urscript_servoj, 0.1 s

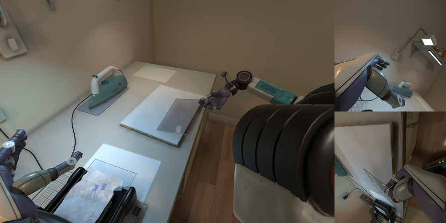R joints 42 26 -39 81 97 -72 105, 540 15 79, -12 98 14, 5 15 -99, 0, tips 16 42 122, 21 56 121, 4 53 122, -12 50 117, -27 54 107. L joints -29 12 79 126 108 -48 19, 251 523 267, 89 -44 -15, -46 -83 -32, 93, tips 15 10 122, 21 -103 119, 4 -105 123, -13 -106 119, -28 -102 98. Torso joints 331. Camera -15 364 521, 74 -24 -62, -30 -95 1
servoj([0.7381, 0.4574, -0.6771, 1.4216, 1.6976, -1.2565, 1.8311]) # right
rq_move(255) # right
set_thumb([0.016, 0.042, 0.122]) # right
set_index([0.021, 0.056, 0.121]) # right
set_middle([0.004, 0.053, 0.122]) # right
set_ring([-0.012, 0.050, 0.117]) # right
set_little([-0.027, 0.054, 0.107]) # right
servoj([-0.5010, 0.2043, 1.3786, 2.1998, 1.8820, -0.8334, 0.3357]) # left
rq_move(0) # left
set_thumb([0.015, 0.010, 0.122]) # left
set_index([0.021, -0.103, 0.119]) # left
set_middle([0.004, -0.105, 0.123]) # left
set_ring([-0.013, -0.106, 0.119]) # left
set_little([-0.028, -0.102, 0.098]) # left
set_torso([0.331])

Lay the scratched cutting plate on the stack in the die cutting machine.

servoj([0.7027, 0.4284, -0.6227, 1.3765, 1.7888, -1.2620, 1.7391]) # right
set_thumb([0.018, 0.069, 0.107]) # right
set_index([0.020, 0.046, 0.118]) # right
set_middle([0.005, 0.045, 0.118]) # right
set_ring([-0.012, 0.051, 0.117]) # right
